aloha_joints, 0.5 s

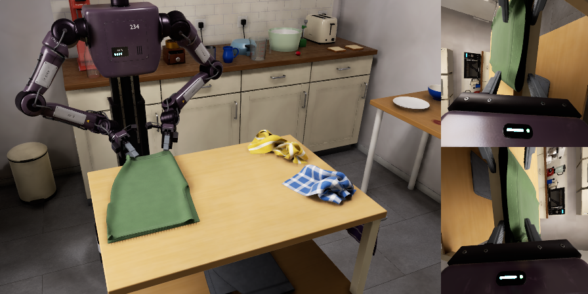R joints 22 38 -114 105 74 -22 -51, 338 -49 828, 87 34 -36, 38 0 93, 43. L joints -20 41 -61 111 44 -4 -65, 339 75 828, 87 -34 -36, -38 0 -93, 57. Torso joints 786. Base. Camera 1718 -237 1597, -82 33 -47, 37 93 0
[-0.343, 0.713, -1.070, 1.931, 0.761, -0.069, -1.130, 0.52, 0.387, 0.668, -1.990, 1.832, 1.291, -0.391, -0.894, 0.39, 0.786, 0.000, 0.000, 0.000]

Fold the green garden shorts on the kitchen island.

[-0.342, 0.712, -1.070, 1.929, 0.760, -0.070, -1.128, 0.23, 0.389, 0.668, -1.990, 1.833, 1.289, -0.394, -0.893, 0.23, 0.786, 0.000, 0.000, 0.000]
